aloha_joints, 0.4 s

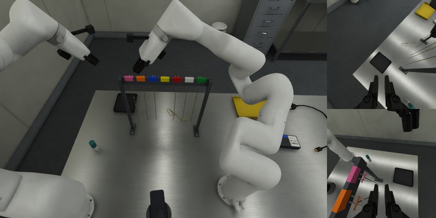R joints -33 74 112 93 -47 77 -25, 503 30 367, -16 64 -76, 99 10 -12, 13. L joints 12 -8 -11 109 28 62 -66, 566 231 378, 28 -44 -85, -85 -53 0, 13. Camera -85 -9 802, 62 -7 -78, -11 -99 0
[0.217, -0.137, -0.185, 1.910, 0.484, 1.089, -1.151, 0.15, -0.574, 1.283, 1.960, 1.616, -0.824, 1.347, -0.439, 0.15]

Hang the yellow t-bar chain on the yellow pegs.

[0.217, -0.137, -0.185, 1.910, 0.485, 1.089, -1.152, 0.15, -0.602, 1.411, 1.955, 1.514, -0.781, 1.608, -0.862, 0.15]
